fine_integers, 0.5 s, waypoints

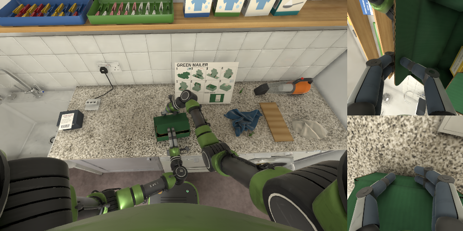R 594 28 65, 21 21 -95, 35 -93 -13, 40, tips 0 -29 145, 12 27 146, -12 28 147. L 423 15 164, 90 17 41, 40 8 -91, 0, tips 0 -2 140, 12 -14 148, -12 -14 149. Base. Head 0 60. Camera 99 0 895, 50 0 -87, 0 -100 0
59379,2843,6481,-29001,-5083,-3663,3978,0,-2946,14536,1152,2720,14621,-1152,2765,14662,42302,1454,16399,-9497,7911,-12192,0,0,-191,13981,1151,-1406,14810,-1152,-1370,14853,0,0,0,-11,10456

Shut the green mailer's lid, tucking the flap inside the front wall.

59173,2816,6312,-29012,-5135,-3664,4044,0,-3054,14549,1151,2710,14606,-1151,2806,14650,42690,1555,15900,-8121,6724,-12690,0,0,-1580,13179,1151,1092,13631,-1151,1231,13598,-2,-6,-3,-17,10455
